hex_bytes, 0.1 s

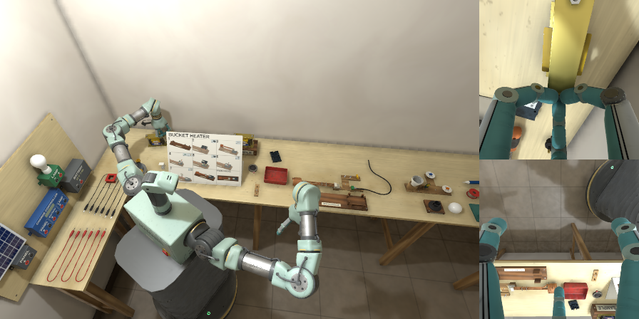R 215 1044 504, 0 100 0, -79 0 61, 142, tips 0 -82 147, 71 41 147, -71 41 147. L -513 1222 1222, 0 100 1, -66 0 75, 4, tips 0 10 133, 9 -5 133, -8 -5 133. Base. Camera 1300, -2 77 64, 100 2 0

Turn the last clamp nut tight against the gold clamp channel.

8008008008008008000008008008008008008008008008008008008008017FEABFFFF8007F27F37E78017F380E80C7F3800800800
